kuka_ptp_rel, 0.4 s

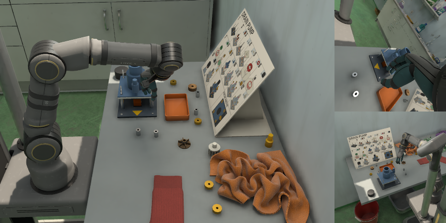R joints -16 8 -7 93 36 94 -114, 372 153 138, 0 1 -100, -51 86 1, 27, tips 13 20 104, 18 59 105, 3 60 105. Torso joints 375. Base. Camera 410 -754 809, 1 77 -63, 100 -3 -1

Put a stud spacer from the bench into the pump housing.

PTP_REL {A1 3.42, A2 3.72, A3 -1.71, A4 5.27, A5 -0.82, A6 -4.61, A7 -9.28}
GRIP(27.6)
SET_thumb({thumb_x 0.0, thumb_y -3.8, thumb_z 0.8})
SET_index({index_x 0.0, index_y 3.0, index_z -0.2})
